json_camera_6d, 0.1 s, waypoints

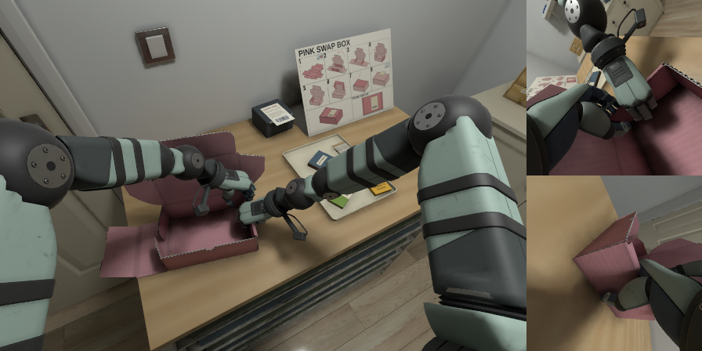R -37 130 703, -15 42 90, -98 5 -19, 4, tips 12 27 105, 18 43 105, 4 45 103, -10 47 101. L -61 65 667, -2 61 79, -93 27 -24, 29, tips 13 -19 105, 17 -61 105, 3 -59 105, -10 -60 102. Base. Head -14 49. Camera 635, 0 -66 -75
{"right": {"position": [-0.037, 0.130, 0.703], "rotation": [0.127, 0.907, -0.403, -0.981, 0.053, -0.188], "gripper": 0.004, "thumb": [0.012, 0.027, 0.105], "index": [0.018, 0.043, 0.105], "middle": [0.004, 0.045, 0.103], "ring": [-0.010, 0.047, 0.101]}, "left": {"position": [-0.061, 0.065, 0.667], "rotation": [0.360, 0.746, -0.560, -0.933, 0.273, -0.236], "gripper": 0.029, "thumb": [0.013, -0.019, 0.105], "index": [0.017, -0.061, 0.105], "middle": [0.003, -0.059, 0.105], "ring": [-0.010, -0.060, 0.102]}, "base": [0.000, 0.000, 0.000], "head": [-0.250, 0.850]}

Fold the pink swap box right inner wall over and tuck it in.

{"right": {"position": [-0.037, 0.130, 0.703], "rotation": [0.125, 0.907, -0.402, -0.981, 0.053, -0.186], "gripper": 0.000, "thumb": [0.015, 0.049, 0.096], "index": [0.016, 0.034, 0.101], "middle": [0.004, 0.037, 0.098], "ring": [-0.010, 0.046, 0.100]}, "left": {"position": [-0.063, 0.071, 0.672], "rotation": [0.360, 0.746, -0.561, -0.933, 0.269, -0.241], "gripper": 0.029, "thumb": [0.013, -0.019, 0.105], "index": [0.017, -0.059, 0.106], "middle": [0.003, -0.059, 0.105], "ring": [-0.010, -0.060, 0.102]}, "base": [0.000, 0.001, 0.000], "head": [-0.233, 0.849]}
